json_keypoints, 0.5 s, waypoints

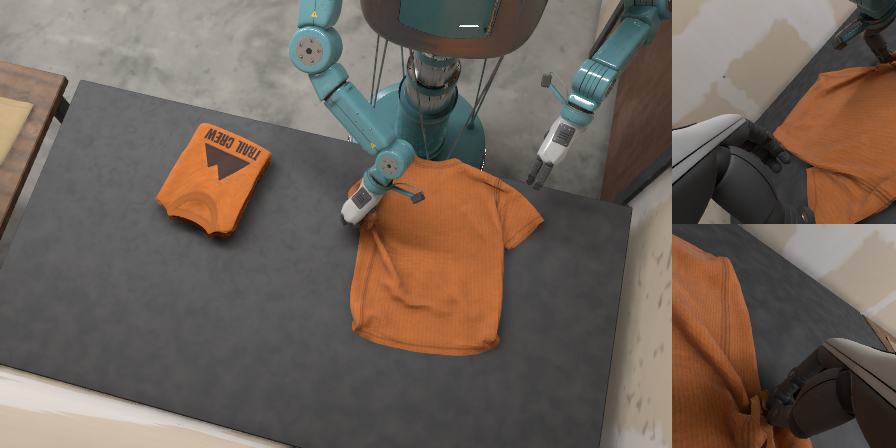R 512 -108 16, 0 0 -100, 73 -68 0, 0, tips 13 39 124, 21 48 125, 4 48 126. L 363 258 153, 17 -4 -98, -95 26 -18, 52, tips 15 -13 124, 21 -81 125, 4 -80 125. Base. Camera 1003 -26 1528, -30 -8 -95, -21 98 -2
{"right": {"points": [512.2, -107.5, 136.2, 504.8, -100.8, 16.2, 519.5, -114.4, 16.2], "thumb": [13.4, 38.8, 124.2], "index": [21.4, 47.6, 124.6], "middle": [3.7, 47.6, 125.7]}, "left": {"points": [342.0, 263.1, 270.8, 328.5, 267.2, 146.3, 396.9, 248.6, 159.1], "thumb": [15.1, -13.5, 124.2], "index": [21.1, -80.6, 125.4], "middle": [4.1, -80.4, 125.4]}, "base": [0.0, 0.0, 0.000]}

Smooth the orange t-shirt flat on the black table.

{"right": {"points": [507.0, -121.4, 165.6, 500.2, -115.0, 45.6, 514.2, -129.3, 45.7], "thumb": [20.6, 76.4, 103.8], "index": [18.1, 25.5, 112.0], "middle": [5.2, 33.5, 117.7]}, "left": {"points": [342.3, 262.9, 270.8, 328.5, 267.1, 146.2, 397.4, 248.4, 159.1], "thumb": [15.3, -12.6, 124.4], "index": [20.9, -81.1, 125.0], "middle": [4.2, -80.0, 125.8]}, "base": [-0.2, -0.1, 0.000]}
